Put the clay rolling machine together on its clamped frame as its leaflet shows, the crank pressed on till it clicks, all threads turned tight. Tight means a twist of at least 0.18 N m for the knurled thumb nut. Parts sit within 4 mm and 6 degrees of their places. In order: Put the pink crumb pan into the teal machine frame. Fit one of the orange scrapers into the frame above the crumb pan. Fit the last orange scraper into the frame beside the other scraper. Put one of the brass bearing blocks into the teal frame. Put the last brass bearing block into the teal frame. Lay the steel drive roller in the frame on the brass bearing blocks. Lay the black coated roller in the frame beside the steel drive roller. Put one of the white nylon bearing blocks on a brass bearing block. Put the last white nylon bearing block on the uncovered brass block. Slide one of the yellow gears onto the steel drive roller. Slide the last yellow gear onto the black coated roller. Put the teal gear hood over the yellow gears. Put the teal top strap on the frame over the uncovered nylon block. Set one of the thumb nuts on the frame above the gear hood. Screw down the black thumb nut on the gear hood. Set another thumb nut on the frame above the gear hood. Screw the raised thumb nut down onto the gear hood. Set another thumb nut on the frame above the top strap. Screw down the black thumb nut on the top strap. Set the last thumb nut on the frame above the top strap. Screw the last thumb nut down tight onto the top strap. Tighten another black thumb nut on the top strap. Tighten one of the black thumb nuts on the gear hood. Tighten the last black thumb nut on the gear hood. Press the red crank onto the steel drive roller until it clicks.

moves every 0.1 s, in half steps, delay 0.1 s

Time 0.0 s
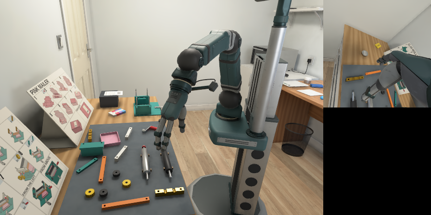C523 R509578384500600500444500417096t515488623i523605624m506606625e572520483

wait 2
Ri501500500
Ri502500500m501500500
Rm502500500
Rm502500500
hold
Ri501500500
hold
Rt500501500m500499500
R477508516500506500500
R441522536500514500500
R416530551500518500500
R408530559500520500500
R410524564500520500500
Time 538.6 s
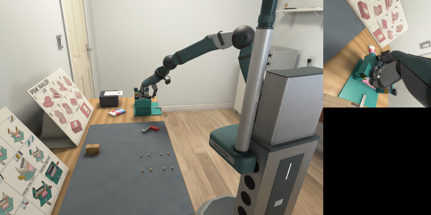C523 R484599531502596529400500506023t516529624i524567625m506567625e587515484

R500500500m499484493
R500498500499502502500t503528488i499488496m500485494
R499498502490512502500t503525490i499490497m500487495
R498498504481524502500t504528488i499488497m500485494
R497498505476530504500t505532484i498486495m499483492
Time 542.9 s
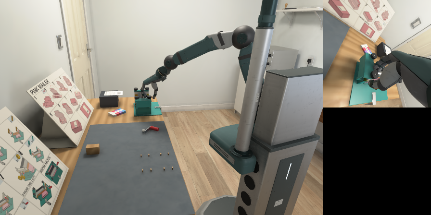C523 R484600531499599510406495533034t514522624i524571625m507571625e587515485

R500500496522470490500
R498500495522470490500
R500500496519472491500
R499500497511482494500
hold
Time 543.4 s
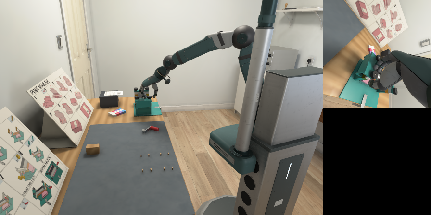C523 R484599531502596529400500506034t514522624i524572625m507571625e587515484

hold
Rt501505500i500494500m500494500
Rt501511500i500489500m500489500
Rt501505500i500494500m500495500
Rt501510498i500495498m499496498
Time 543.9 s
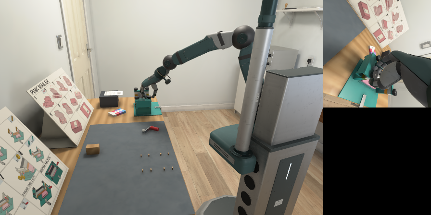C523 R484599531502596529400500505022t515528624i524565626m507565626e587515484

Rt502521492i499491496m499491495
Rt504534485i498484494m499484492
R502498501498502499500t503527489i498488496m499486494
R501498503490512502500t502523491i498489497m499486495
R500498504483524503500
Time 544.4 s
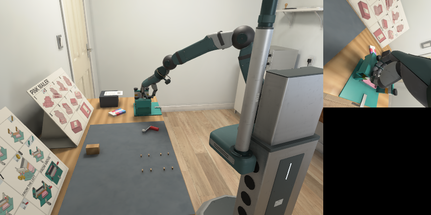C523 R484600531503596526400500509015t516533623i524562624m506565624e587515484

R499498506478530505500t502525490i498488496m500485494
R501498507478532505500t504529487i498486495m500483493
R501498507478532505500t506533484i498485494m500481491
R503500508480532506500t507535483m499480491
R503500508479532508500
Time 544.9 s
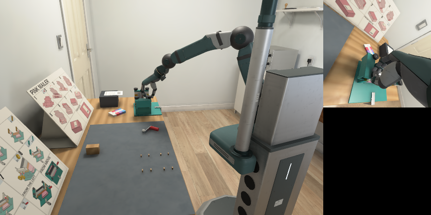C523 R484599531502600506407500536015t512533623i524559624m508565624e586516485

R505500509480532510500t509535483
R505500509480534510500
R507500508480534510500t511533484i497490495m498480491
R506500507481532513500t512531486i497490496m499481492
R506500507482532514500
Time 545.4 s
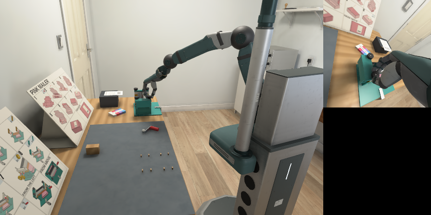C523 R484599531491599489421500561013t509534622i525559624m506566625e587515485

R507500508482532516500t514529487m499481492
R507500508483530517500i496489495
R506500507489520510500t515528487m498481492
Rt515527488
Rt516528488
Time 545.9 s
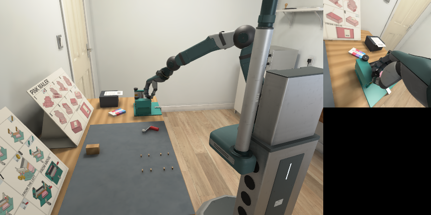C523 R484599531479596481433500575014t509534622i525560624m506566625e589515485

Rt516529487i496487495
Rt513523491i497490496m500486494
Rt504508498i499496499m500495499
Rt499499500i500501500m500501500
Rt499497500i500503500m500503500
Rt500495500i500505500m500505500
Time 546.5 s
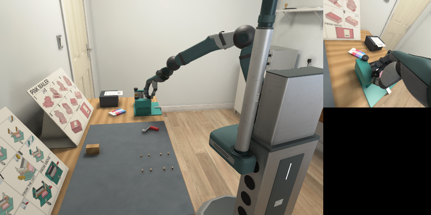C523 R484599531479596481434500575017t509532623i525562625m505567625e589515485

Rt503490501i500508500m500508500
Rt505491501i499508500m501504500
R501500498t505494501i499506500m501500500
Ri499502500
hold
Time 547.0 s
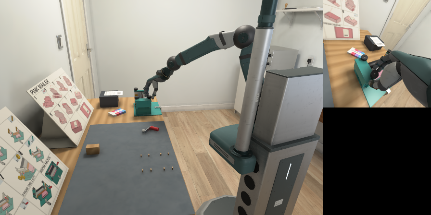C523 R485599532479596481434501575035t514522624i524572625m506572625e589515485

hold
R498500499509488495500
R497500496518476491500
R497500496520470490500
R498498499522470490500
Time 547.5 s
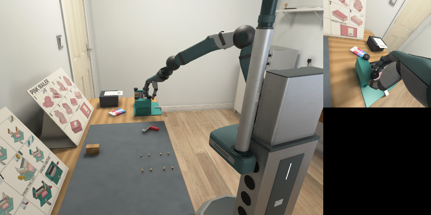C523 R484600531486598488424497565034t514522624i524572625m506571625e588515485

R498498499522470490500
R499500497520470490500
R498500495520470490500
R498500495520470490500
R499500497520470490500
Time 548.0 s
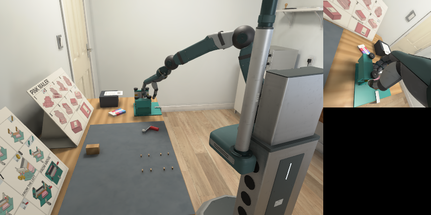C523 R484599531496600505409495541034t514522624i524572625m506571625e588515485

R499500497520470490500
R498500495521470492500
R498500495521470492500
R500500496520470490500
R500500496519472491500
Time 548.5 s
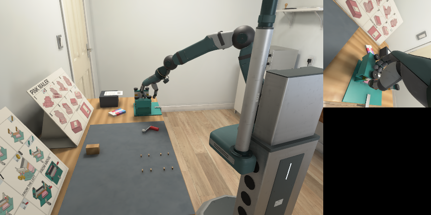C523 R484600531501597524401498513034t514522624i524572625m506571625e587515484

R501500498511484494500
R501500498504494497500
R500502500
Rt501505500i500495500m500495500
Rt501504500i500496500m500497500
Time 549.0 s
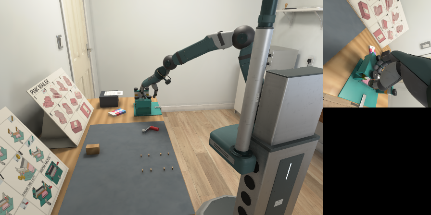C523 R484599531502596529400500505034t514522624i524571625m506571625e587515484

Rt501510498i500495499m500496499
Rt502524493i499489497m499490496
Rt504536485i498482494m499483493
hold
R499500502499502502500
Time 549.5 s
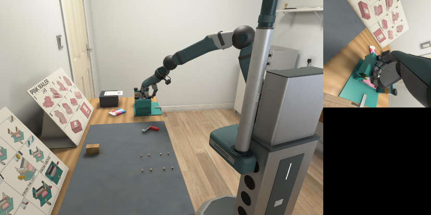C523 R484600531502596529400500505016t516533622i524564624m506565624e587515484

R498498504490512502500t503531485i498486495m500484493
R497498505481524502500t503534483i497483494m500481492
R497498505478530505500t503533484
R499498506478530505500
R501500507478532505500t504535483
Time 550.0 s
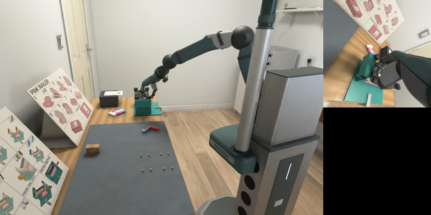C523 R484600531503599516403499522015t515533623i523562624m508565624e586515485

R501500507479532508500
R503500508478532510500
R503500508480532510500
R505500509480532510500t509535482i498487495
R507500510480534510500
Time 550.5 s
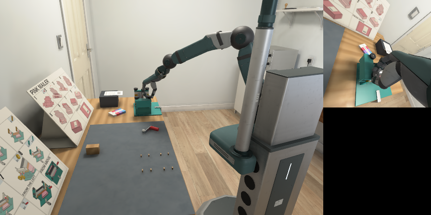C523 R484599531497600497413499548015t510533623i523560623m508565624e586515485

R507500510481534513500t512535482m497479491
R507502510482532516500
R508502511482532516500
R509502509482530514500t515535483m495477490
R507502508487520509500
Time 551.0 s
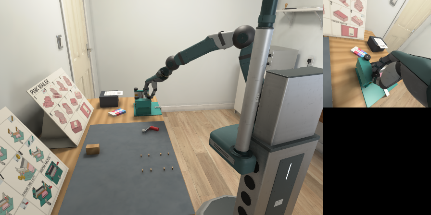C523 R484599531480596482431499572014t507535622i524559624m509567625e589515485

R507502510494510504500t518534483m496475488
Ri497486495m501478490
hold
R502500505t512525490i497489496m500484493
Rt504509497i498496498m500494498
Rt499499500i499501500m499501500
Rt499497500i500503500m500503500
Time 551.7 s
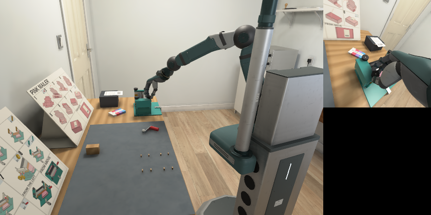C523 R484599531478596481434500575014t510534622i526561625m505566625e589514485

Rt500496500i500505500m499505500
Rt504490501i500509500m501508500
R502500501t506489501i499510500m501504500
Rt505492501i498506500m502501500
Rt503497501i498501500
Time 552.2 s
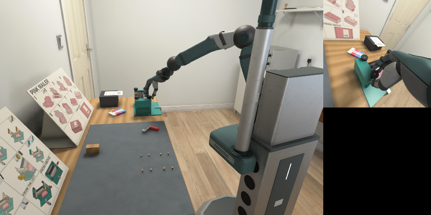C523 R484600532478596481434500575032t512525623i525570625m505573625e589515485

Rt501500501
hold
hold
R500476500
R500450500
R502438501
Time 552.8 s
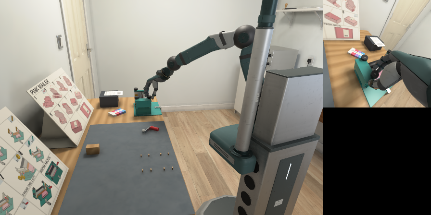C523 R484596531478596481434500575034t515522624i524571625m506572625e591514484

R502444501
R500466500
R500486500
hold
hold
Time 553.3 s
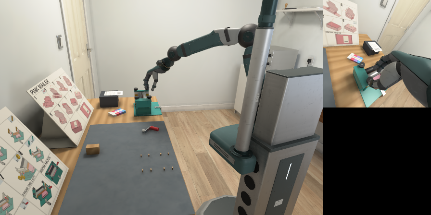C523 R485587532478596481434500575034t515522624i524571625m506572625e593513483

Rt500499500i500502501m500499500
Rt500492502i499510503m500491496
Rt500480502i496522502m499479480
Rt500471500i495526500m500473460
Rt501473497i495524496m500481460
Ri495514496m501492473
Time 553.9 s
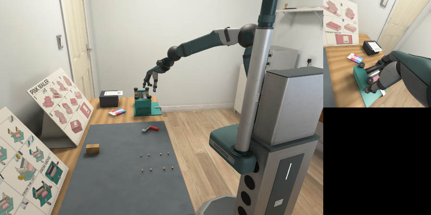C523 R485587532478596481434500575061t515496625i519599626m505544589e593513483

Rm501500487
Rm500500493
Ri499501500
hold
Rm500500499
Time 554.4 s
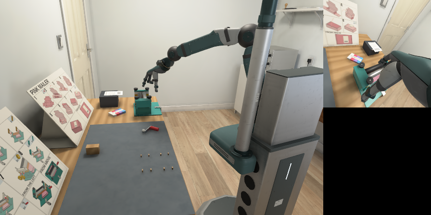C523 R485587532478596481434500575072t515488623i515606624m506543575e593513483

hold
R502500486503492499500
R504500458509480495500
R507498437512472493500
R510498432513468491500
